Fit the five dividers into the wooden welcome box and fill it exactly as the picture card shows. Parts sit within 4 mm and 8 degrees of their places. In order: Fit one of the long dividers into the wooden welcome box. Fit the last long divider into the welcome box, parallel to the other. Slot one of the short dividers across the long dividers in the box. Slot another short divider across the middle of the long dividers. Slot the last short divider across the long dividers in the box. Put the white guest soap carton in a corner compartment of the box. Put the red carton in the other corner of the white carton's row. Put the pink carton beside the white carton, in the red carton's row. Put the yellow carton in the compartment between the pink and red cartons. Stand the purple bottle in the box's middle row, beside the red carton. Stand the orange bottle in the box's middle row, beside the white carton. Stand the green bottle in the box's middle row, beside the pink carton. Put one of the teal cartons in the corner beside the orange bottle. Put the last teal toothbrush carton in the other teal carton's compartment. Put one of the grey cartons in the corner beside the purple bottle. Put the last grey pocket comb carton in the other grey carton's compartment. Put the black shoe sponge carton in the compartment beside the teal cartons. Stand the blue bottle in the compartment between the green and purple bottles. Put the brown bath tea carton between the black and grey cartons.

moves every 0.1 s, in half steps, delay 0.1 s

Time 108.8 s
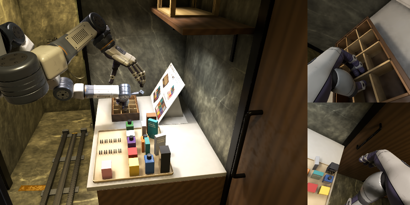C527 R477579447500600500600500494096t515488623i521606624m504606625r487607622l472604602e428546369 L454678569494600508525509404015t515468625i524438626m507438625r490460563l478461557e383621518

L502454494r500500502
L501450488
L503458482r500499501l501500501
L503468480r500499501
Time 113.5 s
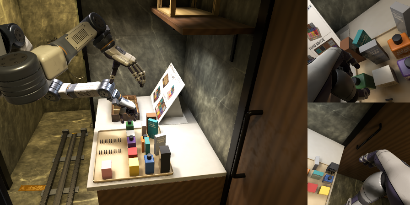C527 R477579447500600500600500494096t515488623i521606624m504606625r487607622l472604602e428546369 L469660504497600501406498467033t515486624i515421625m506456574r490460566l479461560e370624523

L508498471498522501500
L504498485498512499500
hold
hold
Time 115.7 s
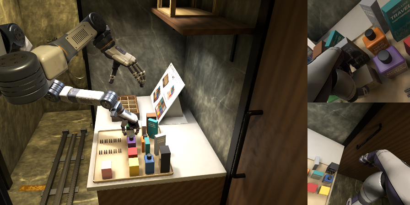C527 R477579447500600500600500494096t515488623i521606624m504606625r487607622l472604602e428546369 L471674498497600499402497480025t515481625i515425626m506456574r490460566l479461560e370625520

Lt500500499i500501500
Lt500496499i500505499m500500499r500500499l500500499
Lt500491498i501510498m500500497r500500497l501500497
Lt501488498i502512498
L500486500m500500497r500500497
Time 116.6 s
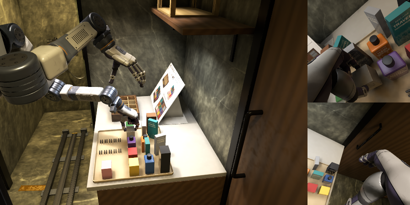C527 R477579447500600500600500495096t515488623i521606624m504606625r487607622l472604602e428546369 L471663498497600499402497480023t515480624i515427625m506456568r490460561l479461555e371624522

L490396530
L480418559m500500497r500499497l500500498
L471450587
L464482606
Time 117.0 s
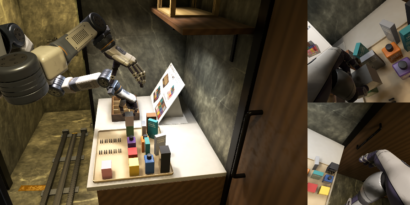C527 R477579447500600500600500494096t515488623i521606624m504606625r487607622l472604602e428546369 L468646508497600500402497480023t515480624i515427625m506456565r491460558l479461553e370620531

L462500614m500499498r499499499l500499499
L462508614
L462510614
L462510614r500499499l500499499
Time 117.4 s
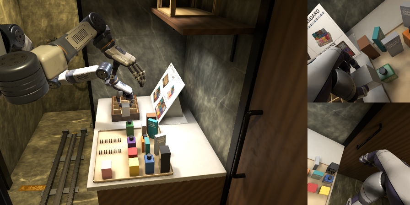C527 R477579447500600500600500495096t515488623i521606624m504606625r487607622l472604602e428546369 L460647531497600499402497480024t515480624i515427625m506455563r490459557l479460552e358614542

L462508614
L462508614
L462510614r500498499l500499500
L462510612
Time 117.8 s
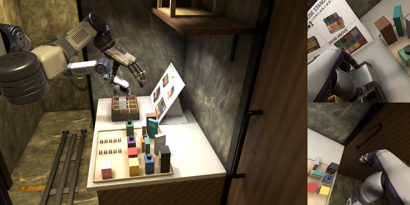C527 R477579447500600500600500495096t515488623i521606624m504606625r487607622l472604602e428546369 L453649554497600499402497480024t515480624i515427625m506455563r490458556l478459551e348606550

L462510612
L462508614
L462510614
L462510614
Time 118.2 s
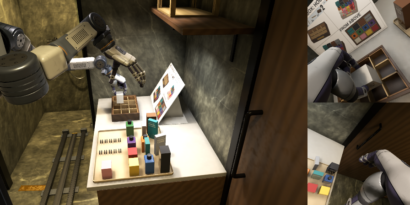C527 R477579447500600500600500495096t515488623i521606624m504606625r487607622l472604602e428546369 L445651576497600499402497480024t515480624i515427625m506455563r490457556l478458551e343600555

L460510614
L463512608
L466516597
L474526576
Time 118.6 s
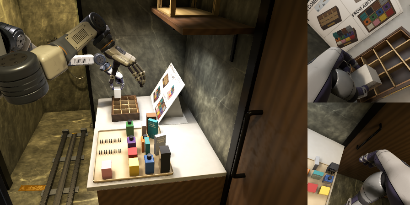C527 R477579447500600500600500495096t515488623i521606624m504606625r487607622l472604602e428546369 L438654598497600499402497480024t515480624i515427625m506455563r490457556l478458551e343597558

L485534548
L493534521
L498518506
hold
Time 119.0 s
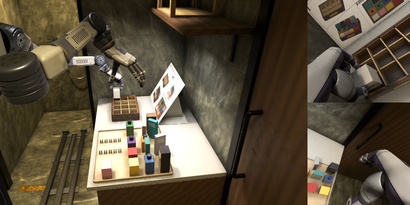C527 R477579447500600500600500494096t515488623i521606624m504606625r487607622l472604602e428546369 L436659604497600499402497480024t515480624i515427625m506455563r490457556l478458551e346598557

hold
hold
L498508499502500499500
L498516499
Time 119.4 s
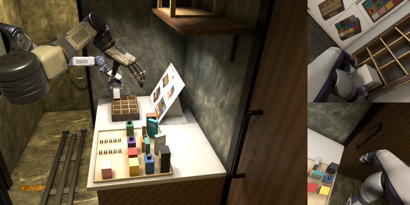C527 R477579447500600500600500494096t515488623i521606624m504606625r487607622l472604602e428546369 L436660604497600500402497480024t515480624i515427625m506455563r490457556l478458551e346598557

L498522499
L500524500
L498530499
L498534499
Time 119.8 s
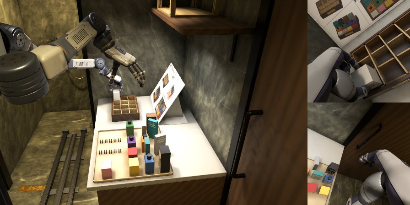C527 R477579447500600500600500494096t515488623i521606624m504606625r487607622l472604602e428546369 L435665604497600500402498480024t515480624i515427625m506455563r490457556l478458551e347600556

L500536500
L502536501
L500532500
L500524500
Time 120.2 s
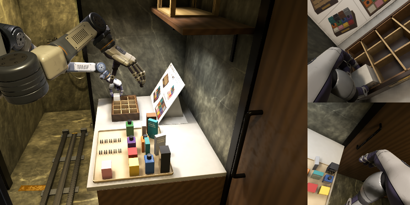C527 R477579447500600500600500494096t515488623i521606624m504606625r487607622l472604602e428546369 L435672604497600500402497480024t515480624i515427625m506455563r490457556l478458551e350602554

hold
hold
hold
hold
Lt501491499i501508499
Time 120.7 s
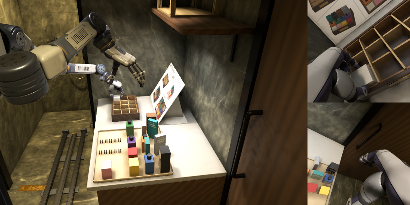C527 R477579447500600500600500495096t515488623i521606624m504606625r487607622l472604602e428546369 L435673604497600500402498480025t515480624i515427625m506455563r490457556l478458551e351603553

Lt500497500i500503500
Lt500501500i500499500
L500502500t500503500i500497500
Lt500505500i500495500
hold
Li500497500m500501503r500502502l500501502
Lm500501507r500501504
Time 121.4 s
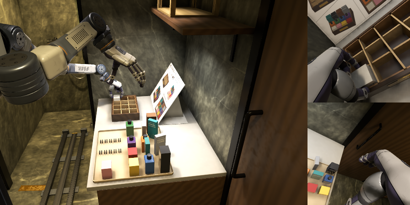C527 R477579447500600500600500494096t515488623i521606624m504606625r487607622l472604602e428546369 L435673604497600500402498480032t515485624i515422625m506455563r490457556l478458551e351603553

L500494500i500499500m500502507r500502507l501502506
L500474500m500500506l501501503
L501452496m500500505r500500504
L506436479r500500502l500500502
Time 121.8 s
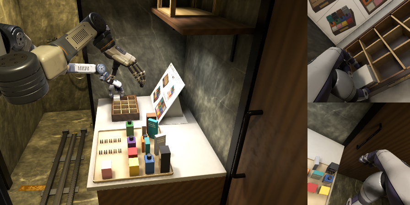C527 R477579447500600500600500494096t515488623i521606624m504606625r487607622l472604602e428546369 L435670604498600500402498480032t515486624i515421625m506457571r490459562l478460556e348601555

L512432454r500500502
L522446425
L527468404r500500502l500500502
L531488390r500501501
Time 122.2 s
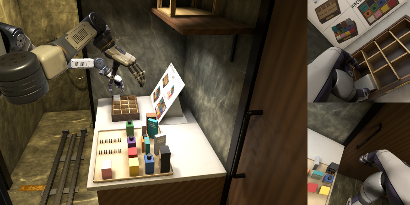C527 R476579447500600500600500495096t515488623i521606624m504606625r487607622l472604602e428546369 L438659594497600501402498480032t515486624i515421625m506457574r490459565l478460558e342600555

L534494387r500501501
L534498385l501501501
L534496385
L534496385
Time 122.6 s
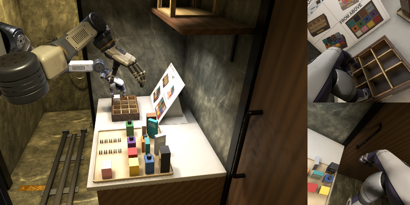C527 R477579447500600500600500494096t515488623i521606624m504606625r487607622l472604602e428546369 L445657571497600501402498480032t515486624i515421625m506457574r490460566l479461560e342605551

L532496384
L534496385
L534496385
L534496385
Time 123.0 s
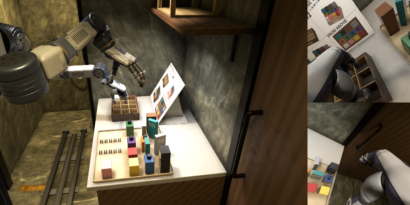C527 R477579447500600500600500494096t515488623i521606624m504606625r487607622l472604602e428546369 L452656548498600501402498480032t515486624i515421625m506457574r490460566l479461560e347612544

L535496383
L534496385498500501500
L534496385
L532496384
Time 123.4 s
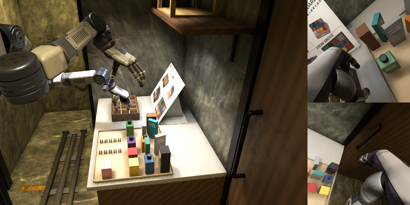C527 R477579447500600500600500494096t515488623i521606624m504606625r487607622l472604602e428546369 L458656525497600500402497480032t515486624i515421625m506457574r490460566l479461560e357619535

L532496384
L533496382
L534496385
L534496385
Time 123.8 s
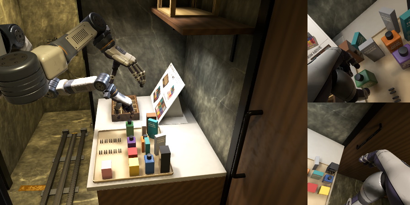C527 R477579447500600500600500494096t515488623i521606624m504606625r487607622l472604602e428546369 L465655502497600499402497480032t515486624i515421625m506457574r490460566l479461560e367625522

L534496385
L532496384
L531498388
L529502396e548498436
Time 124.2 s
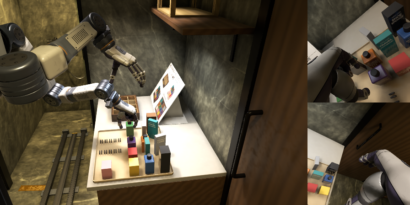C527 R477579447500600500600500494096t515488623i521606624m504606625r487607622l472604602e428546369 L472654479497600499402497480032t515486624i515421625m506457574r490460566l479461560e378627506

L526510408e549488461
L519524437e536488482
L511534466e519492499
L503526488e507496504
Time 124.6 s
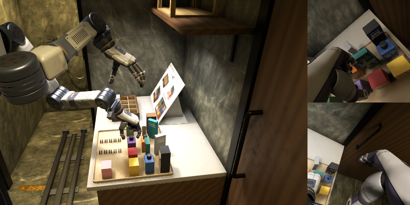C527 R477579447500600500600500494096t515488623i521606624m504606625r487607622l472604602e428546369 L477657463497600500402497480032t515486624i515421625m506457574r490460566l479461560e385625501

L501510498
hold
hold
hold
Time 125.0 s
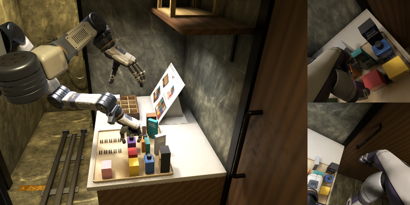C527 R477579447500600500600500495096t515488623i521606624m504606625r487607622l472604602e428546369 L477659462497600499402497480032t515486624i515421625m506457574r490460566l479461560e385625502

L504516501
L506532500
L504542499
L502542499
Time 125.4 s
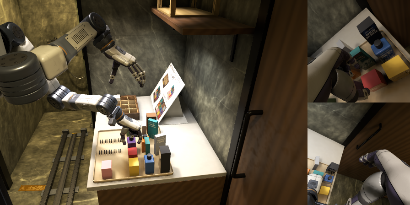C527 R477579447500600500600500494096t515488623i521606624m504606625r487607622l472604602e428546369 L478663462497600499402497480032t515486624i515421625m506457574r490460566l479461560e384625501

L500542500
L500540500
L500534500500500500500e501500504
L500530500e506496510
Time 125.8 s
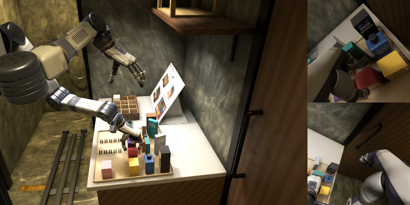C527 R477579447500600500600500494096t515488623i521606624m504606625r487607622l472604602e428546369 L478671462497600499402497480032t515486624i515421625m506457574r490460566l479461560e384626500

L501518502
hold
hold
hold
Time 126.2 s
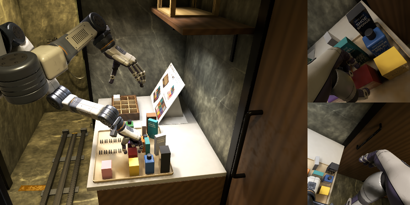C527 R477579447500600500600500495096t515488623i521606624m504606625r487607622l472604602e428546369 L478674462497600499402497480032t515486624i515421625m506457574r490460566l479461560e384625501

hold
Lt500495500i500505500
hold
Lt500495500i500505500
Lt500496500i500506500
Lt500501500
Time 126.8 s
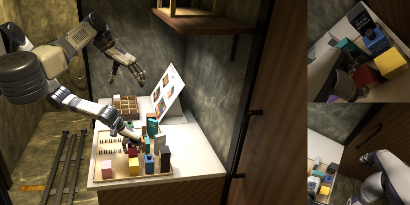C527 R477579447500600500600500495096t515488623i521606624m504606625r487607622l472604602e428546369 L478675462497600499402497480026t515482624i515425626m506457574r490460566l479461560e384625501

Lt500498499i500504499
Lt501492499i501507499m500500498r500500498l500499498
Lt501486498i501509498m500500497r500500497l501500497
L500496500m500500497
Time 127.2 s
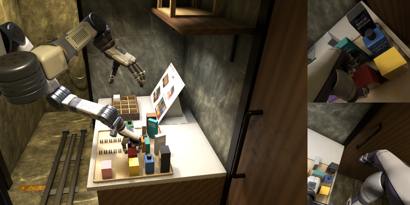C527 R477579447500600500600500495096t515488623i521606624m504606625r487607622l472604602e428546369 L478675462497600499402497480024t515481624i515427625m507457573r490460565l479461559e384625501

L500476500t501487498i502512498m500500497r500500497l501500497
L500448500m500500497r500500497
L500418500t500489498m500500497l500500498
L499398502m500500497r500500497l500500498
